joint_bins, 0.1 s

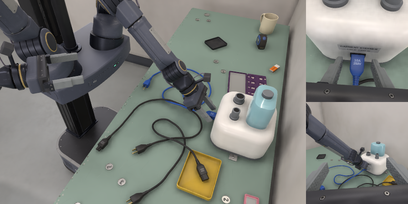R joints 52 -2 -1 127 66 89 35, 342 -264 354, 60 80 -7, 80 -59 8, 110. L joints -49 78 -48 84 149 -4 77, 654 42 62, 69 13 -71, 18 -98 -1, 54. Torso joints 539. Camera 814 -590 782, -38 57 -73, 83 55 -1

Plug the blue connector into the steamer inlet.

128 128 128 128 128 128 128 255 126 126 128 130 128 128 128 125 128
